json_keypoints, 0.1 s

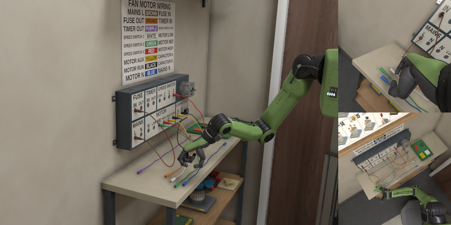R 501 -366 67, 8 3 -100, 70 -71 4, 11, tips 18 29 106, 18 66 108, 6 43 74, -10 40 66. Base. Camera 1308 675 647, -54 -80 -25, -83 55 2
{"arm": {"points": [491.4, -369.3, 187.0, 490.1, -355.1, 66.8, 511.5, -377.0, 67.9], "thumb": [17.6, 28.8, 106.2], "index": [17.8, 65.5, 107.6], "middle": [5.8, 43.4, 74.4], "ring": [-9.9, 40.0, 66.2]}, "base": [0.0, 0.0, 0.000]}

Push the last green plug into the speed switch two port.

{"arm": {"points": [495.2, -380.8, 169.3, 519.1, -350.5, 54.6, 536.2, -375.8, 55.6], "thumb": [17.6, 28.7, 106.3], "index": [17.2, 65.1, 107.6], "middle": [5.7, 43.4, 74.5], "ring": [-9.9, 39.8, 65.4]}}
